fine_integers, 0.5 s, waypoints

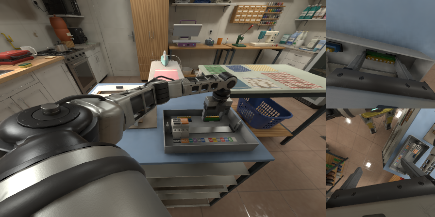R 275 -43 444, 0 0 -100, 0 100 0, 110. L 568 202 28, 1 0 -100, 77 -64 0, 79. Base. Head 48 39. Camera 93 63 428, 52 58 -63, 74 -67 0
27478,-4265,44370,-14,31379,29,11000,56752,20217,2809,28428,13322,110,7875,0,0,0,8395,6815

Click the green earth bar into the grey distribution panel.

27882,-4176,44289,-10,31422,20,11000,56754,20235,3008,28453,13311,36,6867,-1,0,1,8391,6797
